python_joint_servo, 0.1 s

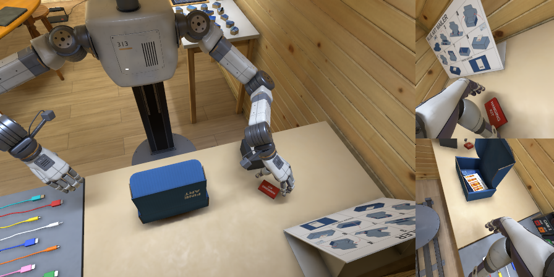R joints 48 73 -44 117 88 -83 2, 420 -315 958, -35 -13 -93, 72 60 -35, 96, tips 15 -12 123, 21 106 124, 4 106 125, -13 107 122, -28 103 103. L joints 38 43 -36 95 22 -87 63, 615 356 864, 0 0 -100, -81 -59 0, 96, tips 15 9 124, 21 -102 126, 4 -102 125, -12 -103 122, -28 -102 103. Torso joints 687. Base. Camera 919 12 1646, -58 18 -80, 28 96 2
right.servo_j([0.835, 1.274, -0.766, 2.044, 1.543, -1.455, 0.040])
right.gripper.move(0.096)
right.move_thumb(0.015, -0.012, 0.123)
right.move_index(0.021, 0.106, 0.124)
right.move_middle(0.004, 0.106, 0.125)
right.move_ring(-0.013, 0.107, 0.122)
right.move_little(-0.028, 0.103, 0.103)
left.servo_j([0.669, 0.751, -0.630, 1.653, 0.378, -1.520, 1.093])
left.gripper.move(0.096)
left.move_thumb(0.015, 0.009, 0.124)
left.move_index(0.021, -0.102, 0.126)
left.move_middle(0.004, -0.102, 0.125)
left.move_ring(-0.012, -0.103, 0.122)
left.move_little(-0.028, -0.102, 0.103)
torso.move(0.687)
base.move(0.000, 0.000, 0.000)

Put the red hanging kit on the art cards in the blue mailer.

right.move_thumb(0.015, -0.013, 0.123)
right.move_middle(0.004, 0.106, 0.126)
right.move_little(-0.028, 0.104, 0.103)
left.servo_j([0.653, 0.748, -0.633, 1.639, 0.368, -1.495, 1.097])
left.move_thumb(0.015, 0.008, 0.124)
left.move_index(0.021, -0.102, 0.125)
left.move_little(-0.028, -0.103, 0.104)
